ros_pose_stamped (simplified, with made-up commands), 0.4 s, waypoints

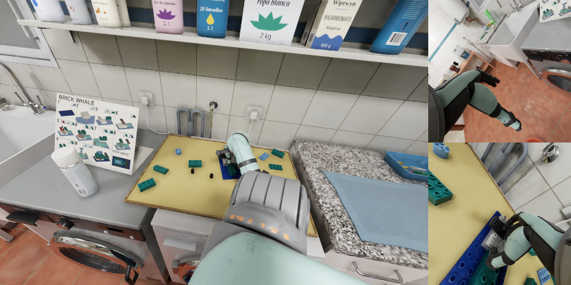R 209 -638 887, -3 4 -100, 50 -87 -5, 25, tips 13 13 91, 14 66 89, 5 37 62. L 540 150 1094, 0 0 -100, -100 0 0, 81, tips 13 10 103, 18 -89 104, 3 -90 105. Base. Head -66 36. Camera 67 -78 1432, 28 -74 -61, -91 -41 7
right_pose: {position: {x: 0.2089, y: -0.6382, z: 0.8874}, orientation: {x: -0.966, y: -0.258, z: 0.007, w: 0.025}}
right_gripper: {position: 0.0254}
right_thumb: {thumb_x: 0.0133, thumb_y: 0.0131, thumb_z: 0.0907}
right_index: {index_x: 0.0135, index_y: 0.0656, index_z: 0.0889}
right_middle: {middle_x: 0.0052, middle_y: 0.0366, middle_z: 0.0621}
left_pose: {position: {x: 0.5400, y: 0.1505, z: 1.0944}, orientation: {x: 0.707, y: -0.707, z: 0.000, w: 0.001}}
left_gripper: {position: 0.0806}
left_thumb: {thumb_x: 0.0127, thumb_y: 0.0103, thumb_z: 0.1033}
left_index: {index_x: 0.0178, index_y: -0.0890, index_z: 0.1043}
left_middle: {middle_x: 0.0034, middle_y: -0.0895, middle_z: 0.1052}
base: {forward: 0.0000, left: 0.0000, turn_left: 0.000}
head: {pan: -1.150, tilt: 0.629}

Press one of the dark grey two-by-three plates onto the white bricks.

right_pose: {position: {x: 0.2089, y: -0.6383, z: 0.8889}, orientation: {x: -0.965, y: -0.259, z: 0.011, w: 0.035}}
right_gripper: {position: 0.0261}
right_thumb: {thumb_x: 0.0135, thumb_y: 0.0123, thumb_z: 0.0907}
right_index: {index_x: 0.0125, index_y: 0.0667, index_z: 0.0939}
right_middle: {middle_x: 0.0052, middle_y: 0.0366, middle_z: 0.0622}
left_pose: {position: {x: 0.5407, y: 0.1494, z: 1.0943}, orientation: {x: 0.707, y: -0.707, z: -0.001, w: 0.000}}
